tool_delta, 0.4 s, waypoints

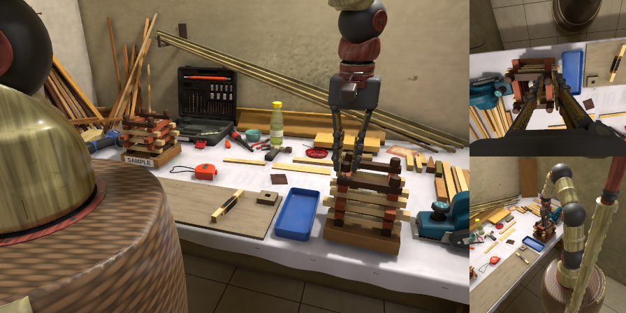R 231 301 655, 0 100 0, -92 1 40, 20. Base. Camera 503, -1 40 92, 100 3 0

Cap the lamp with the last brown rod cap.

R500500510499499500480 B500500500
